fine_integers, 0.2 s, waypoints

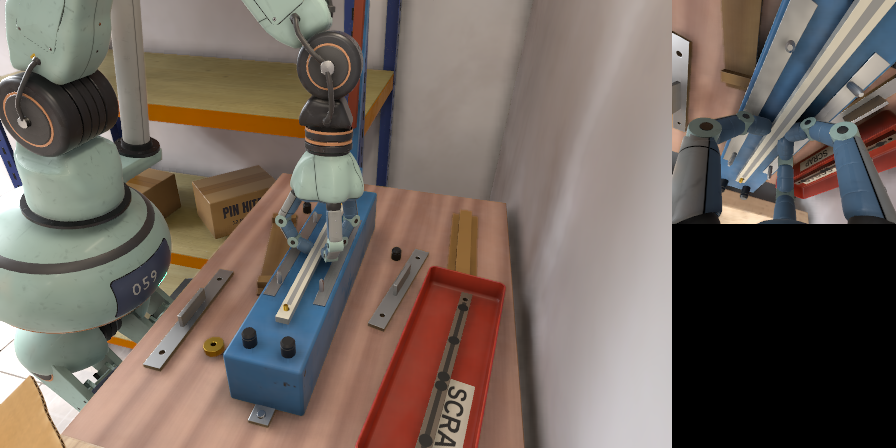R 389 -17 76, 1 -15 -99, 100 6 0, 10, tips 0 -23 133, 7 5 133, -6 5 132. Base. Camera 570 -490 453, -28 79 -54, 94 33 1
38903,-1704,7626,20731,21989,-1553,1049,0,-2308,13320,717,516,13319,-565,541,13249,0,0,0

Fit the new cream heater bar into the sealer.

38901,-1751,7540,20733,21987,-1570,4045,0,-3506,13419,2482,1494,13240,-2137,1400,13266,-60,-43,0
